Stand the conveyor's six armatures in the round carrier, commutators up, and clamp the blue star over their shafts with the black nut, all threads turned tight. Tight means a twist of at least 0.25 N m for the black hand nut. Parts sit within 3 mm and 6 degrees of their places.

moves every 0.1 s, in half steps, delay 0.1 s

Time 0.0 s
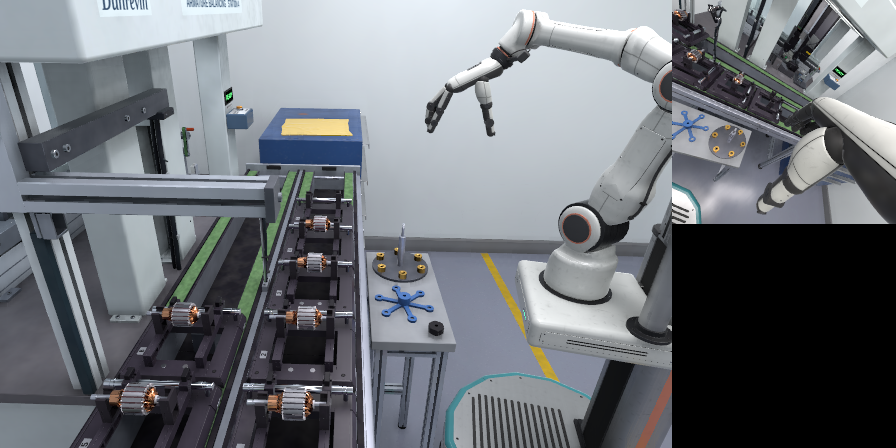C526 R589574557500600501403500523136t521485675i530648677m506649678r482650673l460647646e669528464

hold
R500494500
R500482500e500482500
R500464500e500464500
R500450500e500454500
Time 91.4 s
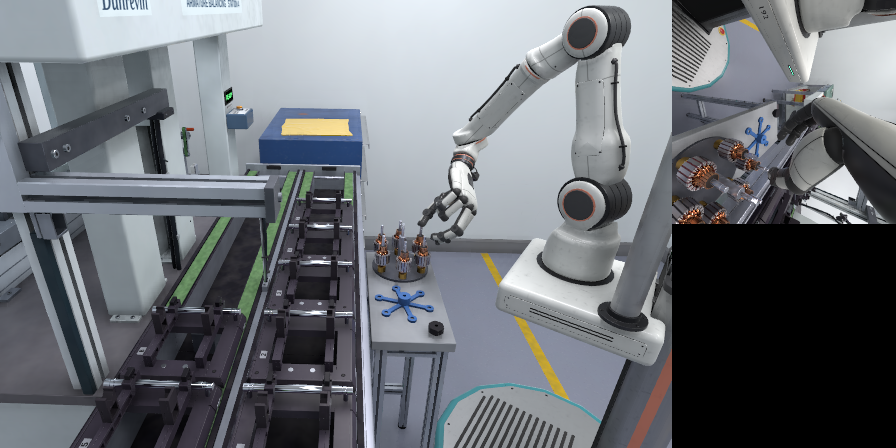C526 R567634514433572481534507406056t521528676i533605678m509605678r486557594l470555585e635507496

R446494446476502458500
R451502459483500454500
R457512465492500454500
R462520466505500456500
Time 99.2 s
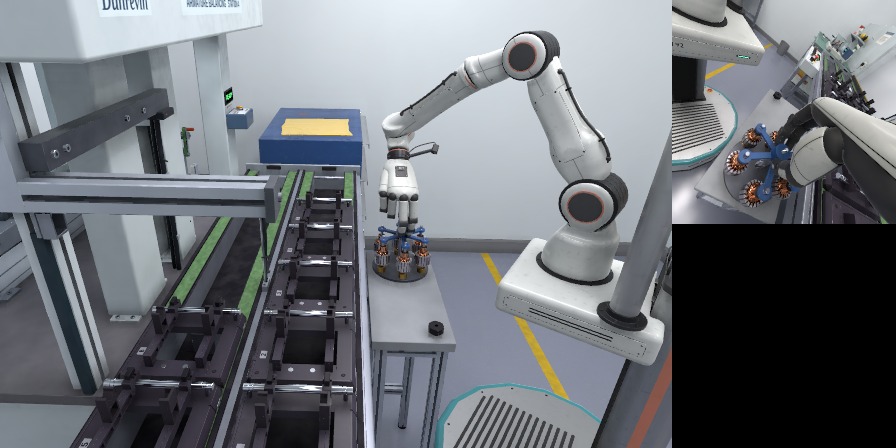C526 R553641536500600498499498400024t521545675i534589677m509590677r486560579l469559573e611520513

Rt502523493i497488497m500487495
Rt501508498i499496499m500496498
Rt500499500i500501500m500501500
Rt500499500
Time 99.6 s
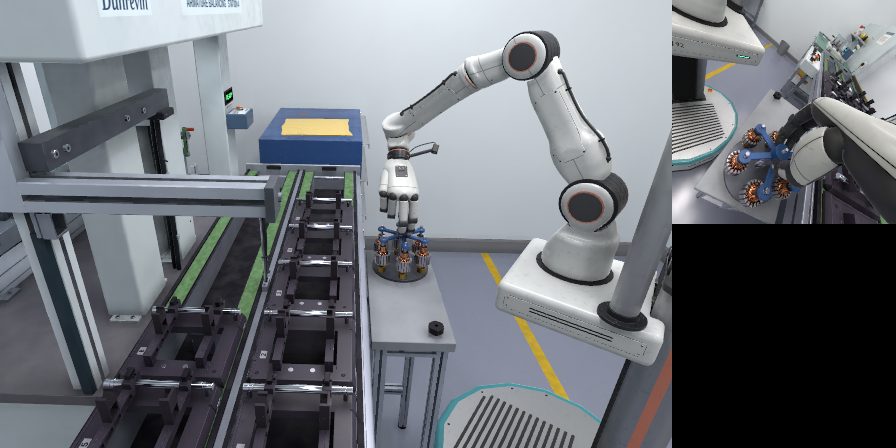C526 R553642536500600498499498400027t521543676i534591678m509592678r486560579l469559573e611520513

Rt500498500i500501500m500501500
Rt500498500i500502500m500502500
Rt500494500i500506500m500505500r500499502l500499502
Rt500492501i500509500m500508500r500496504l500500504
Ri500506500m500506500r500498509l501497507
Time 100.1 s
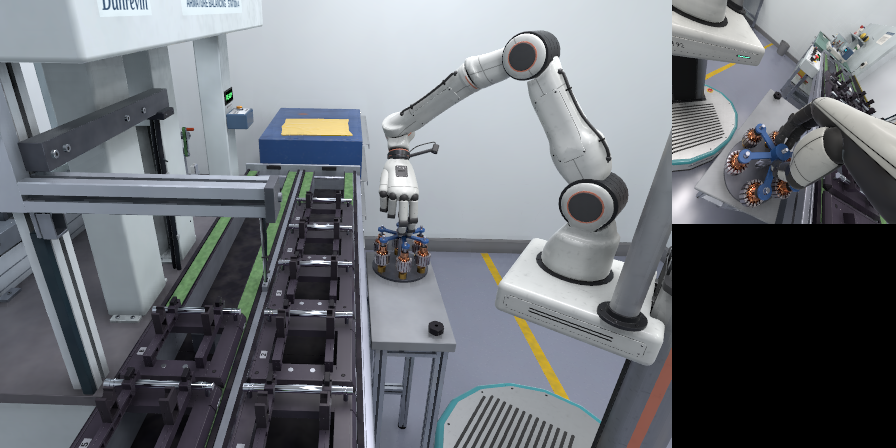C526 R553641536500600498499498400039t521537676i534597678m509597678r486559581l469559574e611520513

Rt500496500m500503500r500499506l501499504
Rt500498500r500500504l501497505
Rr500500503l501498504
Ri499500500l501498504
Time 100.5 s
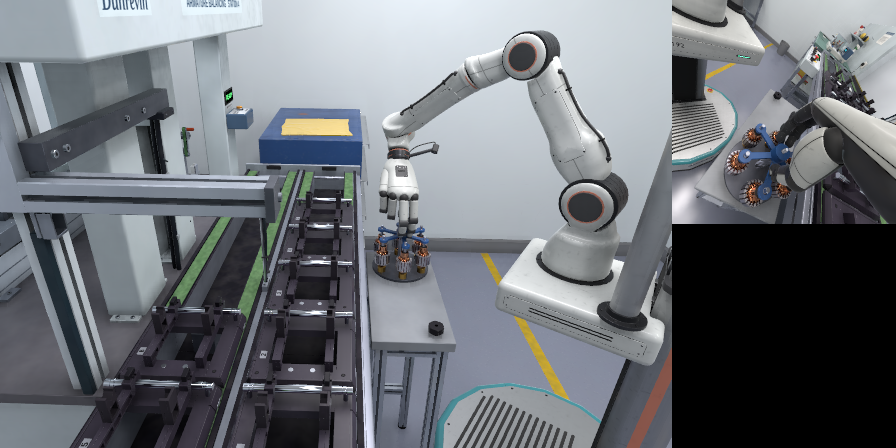C526 R553641536500600498499498400045t521534676i534600678m509600678r486557588l469556580e611520513

R502486499r500500503
R501472497r500500503l500500502
R500456493r500500503
R502448483501498502500
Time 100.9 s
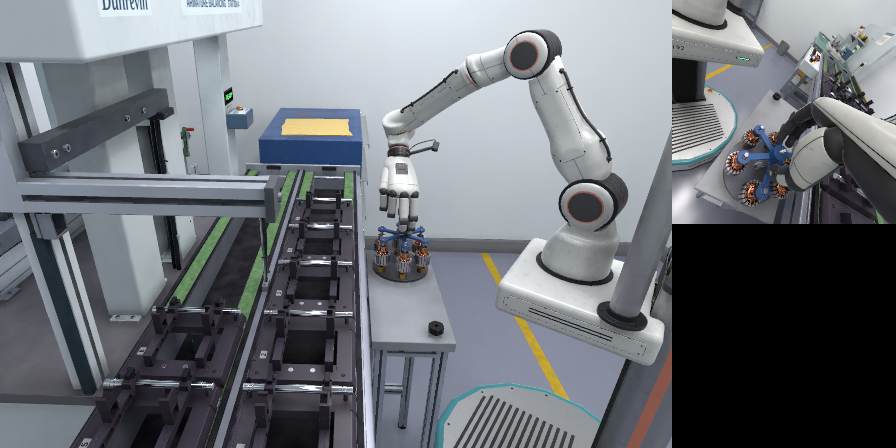C526 R553638536500600498499498400046t521533676i533600678m509600678r486557592l470555584e613519511

R500450461501492502500
R501462435503486501500
R500484408503482501500
R503506392503478501500
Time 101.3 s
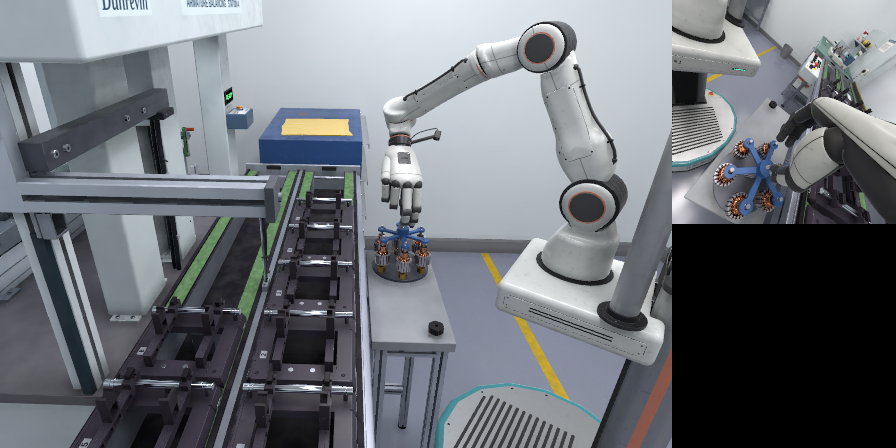C526 R552629523498600500508501400046t521533676i533600678m509600678r486557593l469555584e618513502

R501528386499476498500
R502540391496474498500t500497500i500503500m500503500
R510546390494474497500t500494500i500506500m500506500
R520544387495476499500
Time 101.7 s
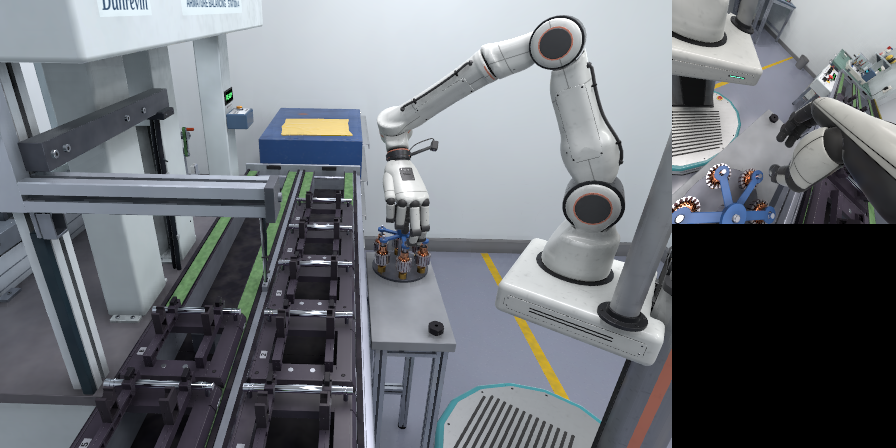C526 R553637498500600500527500404051t521531676i533603678m509603678r486557593l469555584e615513494

R529540391497478499500
R536540391498480501500
R539536399498482501500
R538532406498484501500
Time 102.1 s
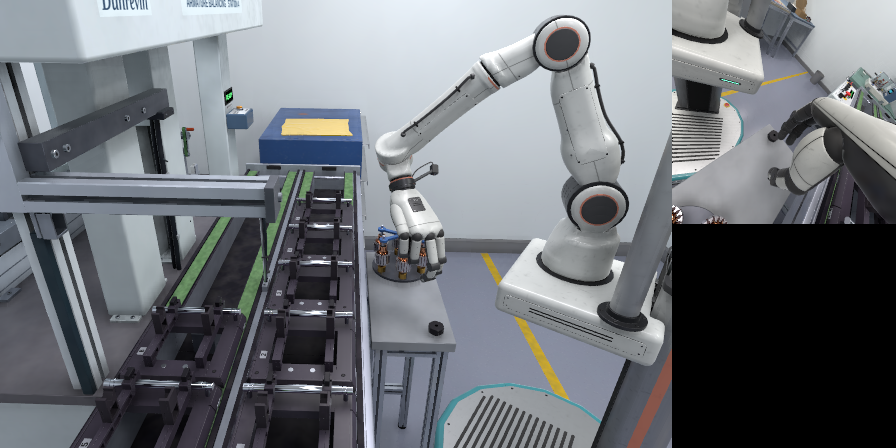C526 R559645475501600501542500409058t521527676i533606678m509606678r486557593l469555584e615512486

R533534421497486502500
R527536438497488502500
R519540461
R512542481498498501500
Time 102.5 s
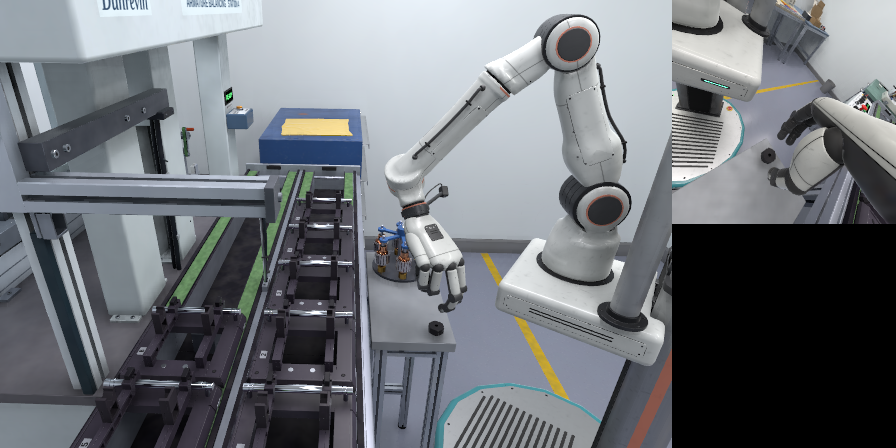C526 R565653461500600501550501413058t521527676i533606678m509606678r486557593l469555584e613512482

R506536494
R502524499
R503510501498500501500
R503502501
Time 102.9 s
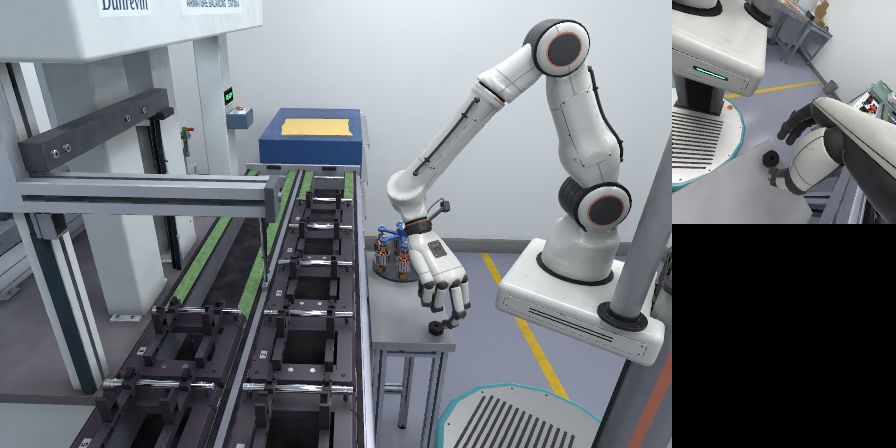C526 R565659460500600501550501413058t521527676i533606678m509606678r486557593l469555584e609514482

hold
hold
R501510502
R499522503497500499500
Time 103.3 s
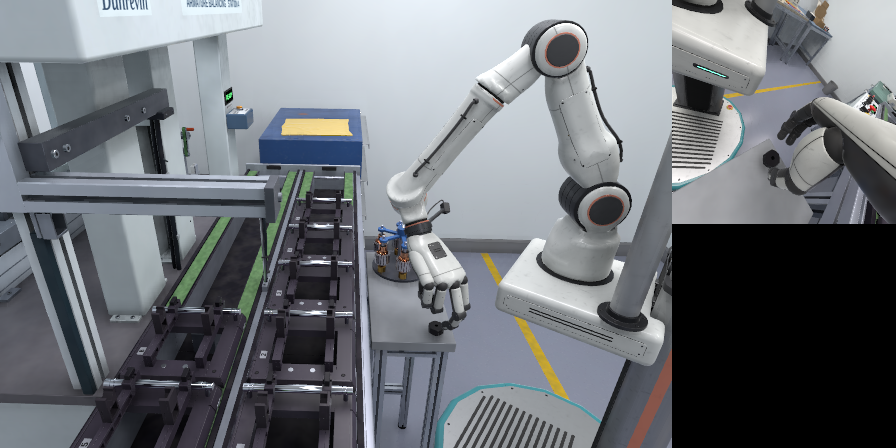C526 R565661460500600500550500414058t521527676i533606678m509606678r486557593l469555584e608515482

R500534504
R500538504t500504500i500498500m500497500
R501532502t500510500i500492500m500492500
R501524502t500513500i500489500m500488500
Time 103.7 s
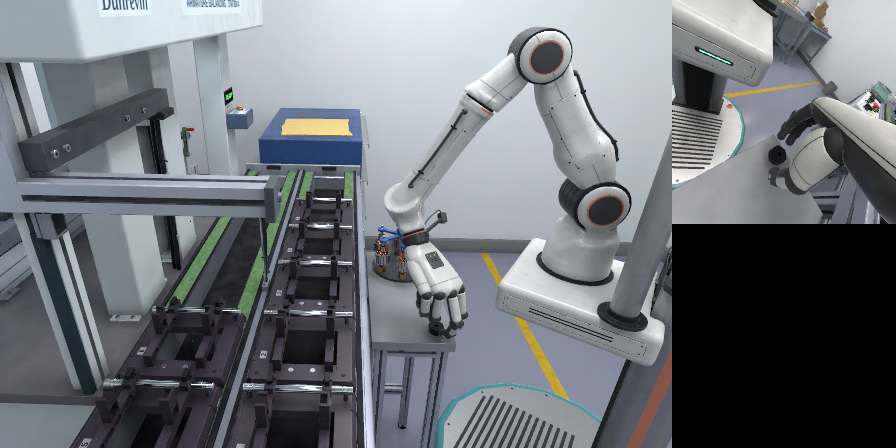C526 R565668461501600499550499413047t521533676i533601678m509601678r486557593l469555584e601518483

Rt500511500i500489500m500488500
R503502501t500510500i500488500m500488500
Rt500502500i500496500m500498500
Rt501510497i499497499m500496498r500500499l501501498
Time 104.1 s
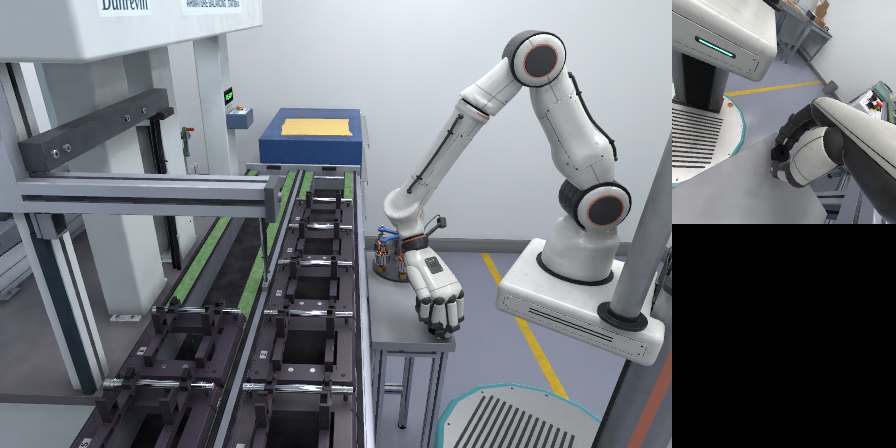C526 R565669461500600499550499413031t521540677i534592679m509592679r486557593l469555584e600519483

R501498502t503525492i498492497m499491495r500500496l501501496
R501490502t504534488i498486495m499485493
R501480502501500502500t503531489i498484495r500500496l501501496
R500466504501498502500t502532488i498481494m500482493r500500496l501501496
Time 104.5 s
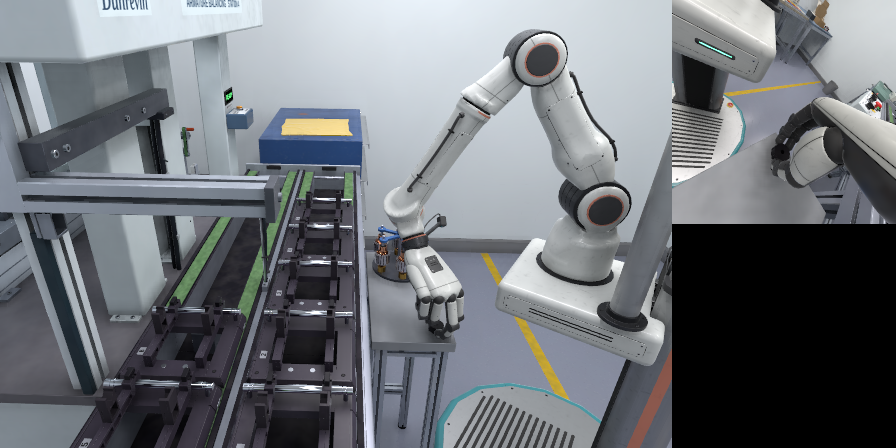C526 R565667461500600500550500414028t523544676i533593678m508592677r486557589l470556580e602518483

R499454510501494502500t501532489r500500496
R494448529499486503500r500501496l500501497
R488448551499476505500r500501496l500501497
R484452576500464504500
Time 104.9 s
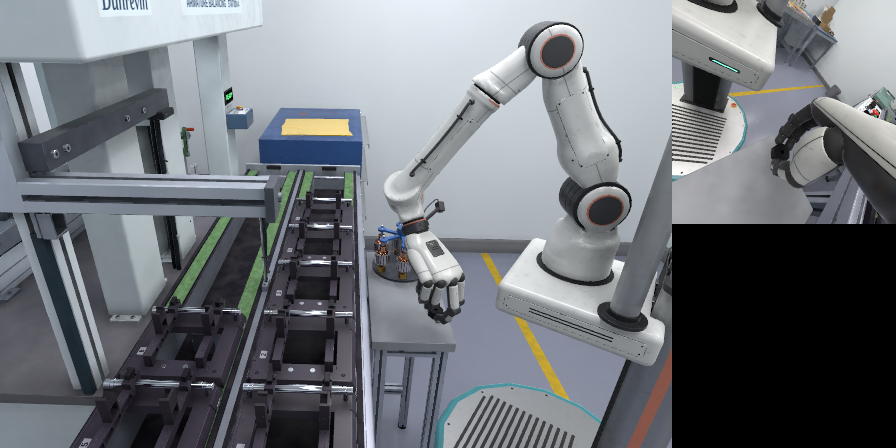C526 R562656469496600499562502421027t523543676i534592678m509591677r486558584l470558575e609514484

R482456593503458505500i497483495m499484494r499501496l500501497
R478454605503454505500
R477450612502450503500
R477446612504450502500r500502499l500501499
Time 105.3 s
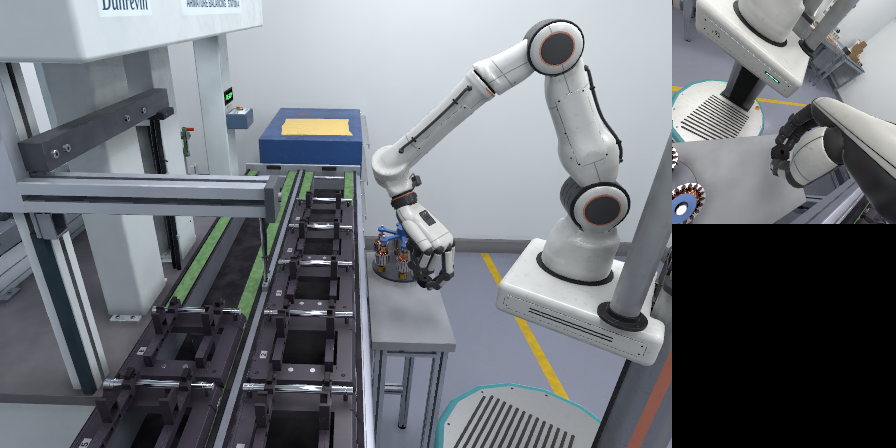C526 R558647488493600497582504443027t522543676i533592678m508591678r486558581l469559573e610514488

R479442611505450501500
R482440609506452499500
R485442610506452499500t501532488r499502499
R488446604507456496500
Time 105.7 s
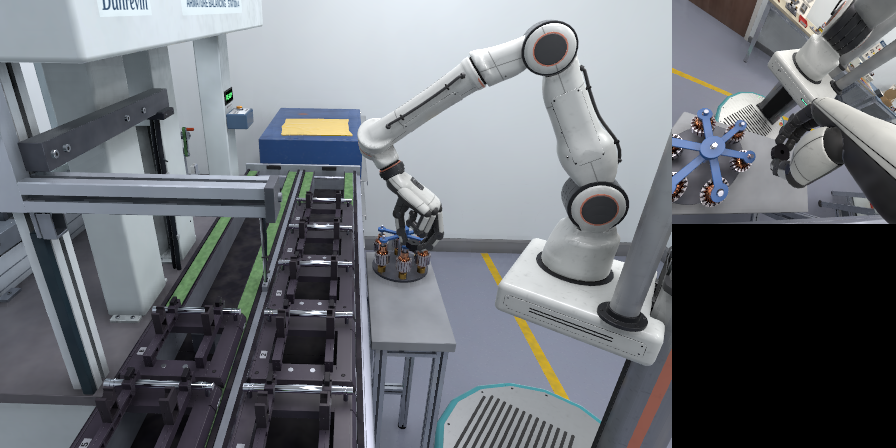C526 R554633514493600495598505480027t522543676i533592678m508591678r486561580l469560572e610515491

R490450598509460495500
R491458588510466494500
R495470575510472494500
R497494555509480495500
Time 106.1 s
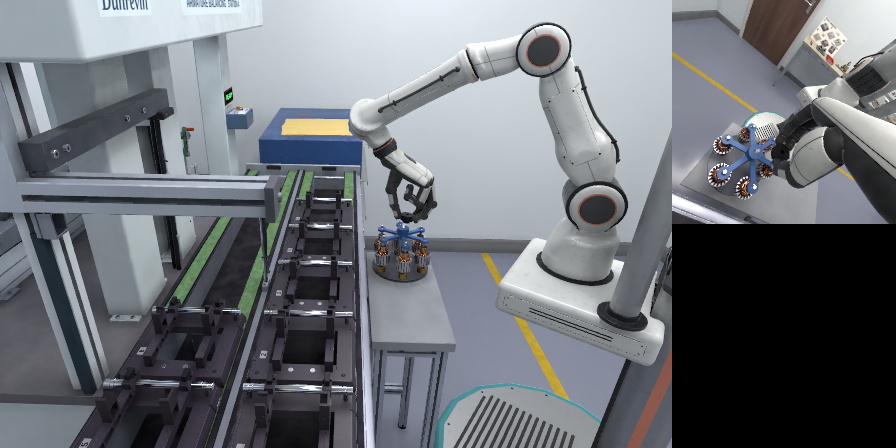C526 R552625531498600497600502502027t522543676i533592678m508592678r485561579l469560572e608516494

R498516536505486497500
R501524518t500532488i498482494
R503520505
R503512501
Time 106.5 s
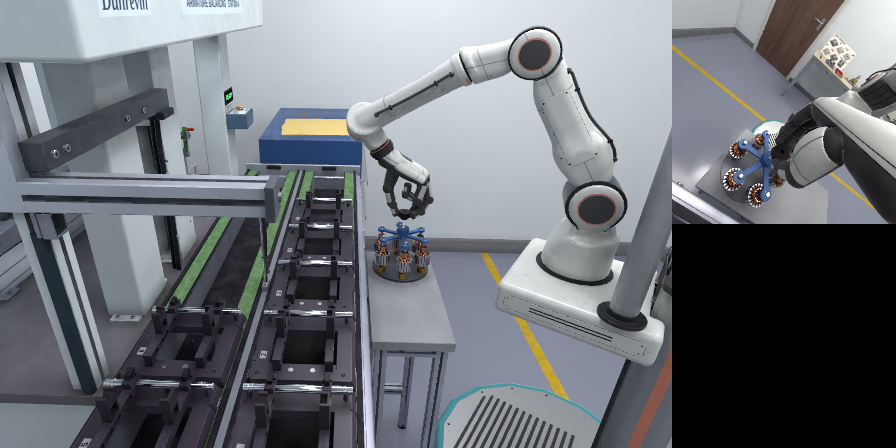C526 R552630536500600499600500508027t521544676i534591677m508592678r485561579l469560572e605518495

R502504499503500501500
Rt501531489i497484495m501482493
hold
hold
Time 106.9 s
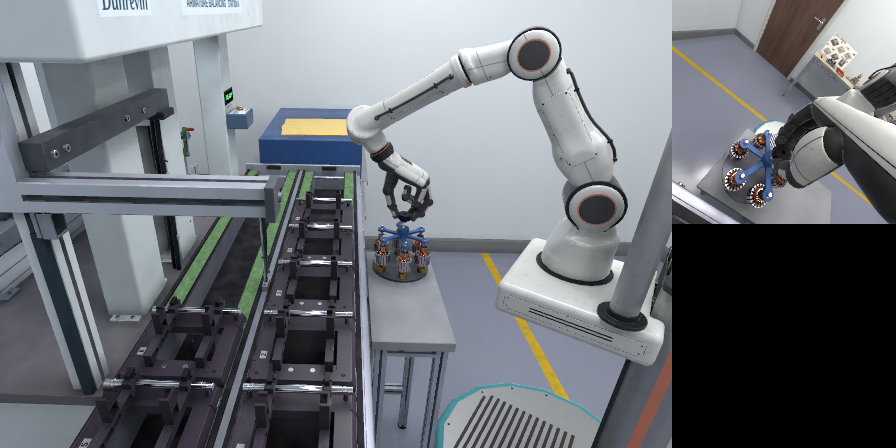C526 R552630536500600500600500508025t521544675i534589677m509592678r485561579l469560572e605518495

R501502502498500497500
R499504503496500493500
R498508504496500493500
R499508503498500492500
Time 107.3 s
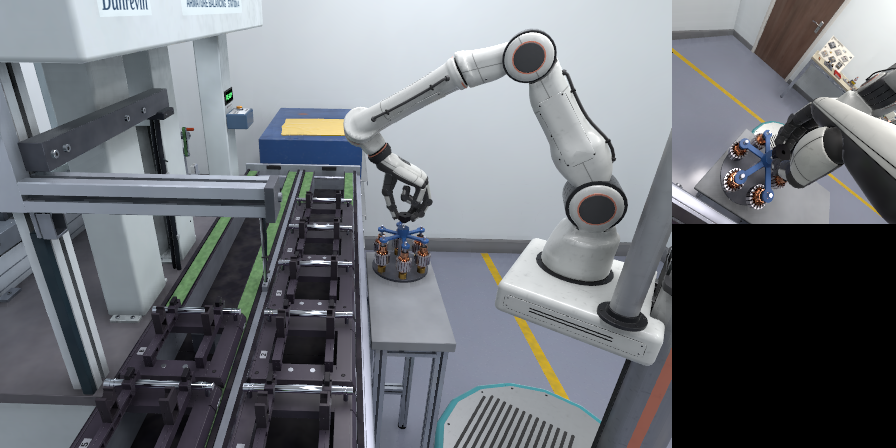C526 R551631536504600498600496508025t521544675i534589677m509592678r485561579l469560572e602520496

R501508502
R502508499
R503506501
R503506501
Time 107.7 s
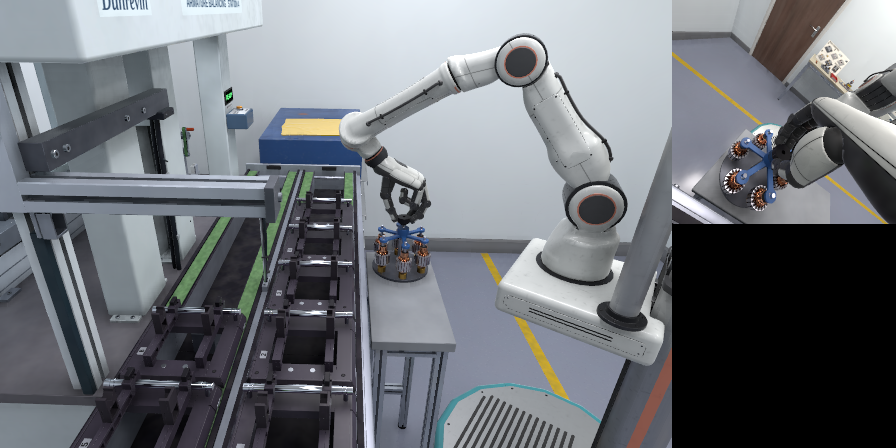C526 R551633536506600498599494508025t521544675i534589677m509592678r485561579l469560572e600521497

R503506501
R503506501
hold
Ri497487496m499481492
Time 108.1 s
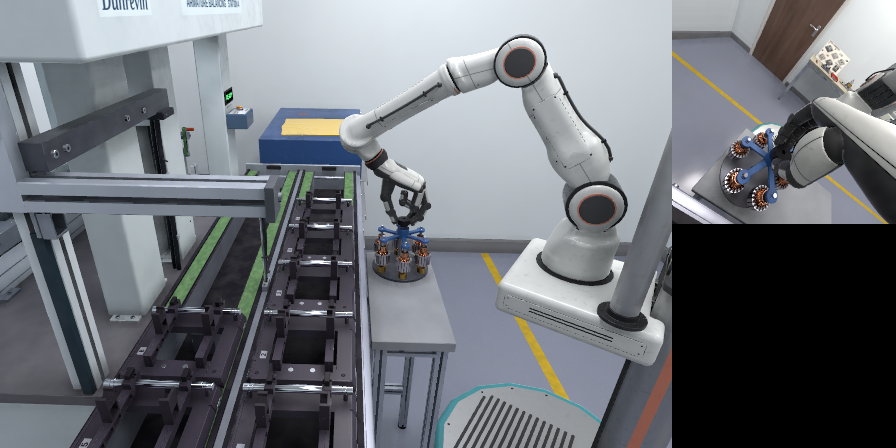C526 R551634536506600498599494508025t521544675i534589677m509592678r485561579l469560572e600522497

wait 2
R505500501501548506500
R509498499506598510500
R509498499504616507500
R507500500500618504500
